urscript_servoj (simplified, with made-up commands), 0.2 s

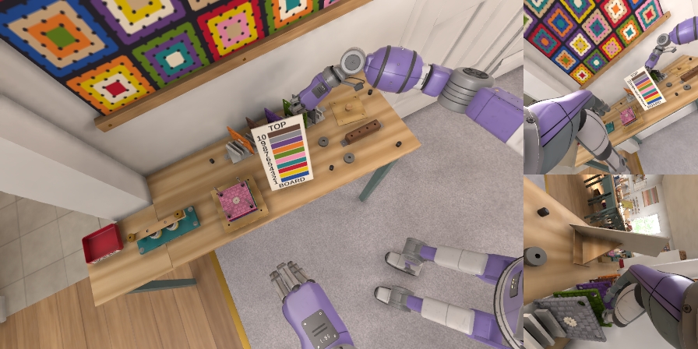R joints 77 48 -39 64 100 -51 -101, 677 -322 125, 65 -4 -76, 19 98 11, 12, tips 15 34 124, 24 61 126, 6 60 125, -10 40 66. L joints 107 60 -34 123 -92 93 -159, 440 197 407, 17 0 -98, -81 58 -14, 96, tips 15 12 123, 21 -106 124, 4 -106 125, -13 -107 122. Torso joints 426. Base. Camera 454 157 926, 27 -24 -93, -90 -40 -16
right: servoj([1.3359, 0.8330, -0.6850, 1.1183, 1.7448, -0.8974, -1.7680])
right: rq_move(224)
right: set_thumb([0.015, 0.034, 0.124])
right: set_index([0.024, 0.061, 0.126])
right: set_middle([0.006, 0.060, 0.125])
right: set_ring([-0.010, 0.040, 0.066])
left: servoj([1.8648, 1.0542, -0.5965, 2.1439, -1.6027, 1.6316, -2.7673])
left: rq_move(0)
left: set_thumb([0.015, 0.012, 0.123])
left: set_index([0.021, -0.106, 0.124])
left: set_middle([0.004, -0.106, 0.125])
left: set_ring([-0.013, -0.107, 0.122])
set_torso([0.426])
set_base([0.000, 0.000, 0.0000])

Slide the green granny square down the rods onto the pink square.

right: servoj([1.3160, 0.8160, -0.6815, 1.0944, 1.7524, -0.8812, -1.8020])
right: set_index([0.024, 0.060, 0.126])
set_base([0.000, 0.000, -0.0001])
